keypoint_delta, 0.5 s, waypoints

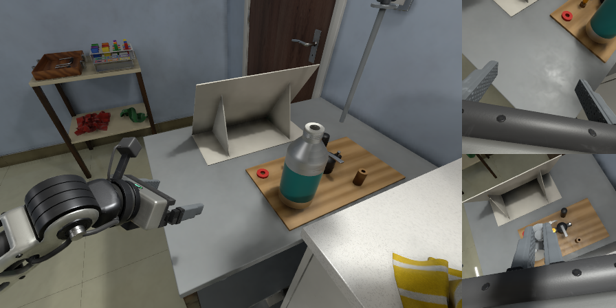R 245 26 422, -12 77 63, 98 -1 19, 13. L -116 358 292, 39 67 63, 85 0 -53, 110. Base. Head -15 40. Camera 1307, 0 64 77, 100 0 0

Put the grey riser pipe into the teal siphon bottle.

R445486486500499498474500496 L500499500
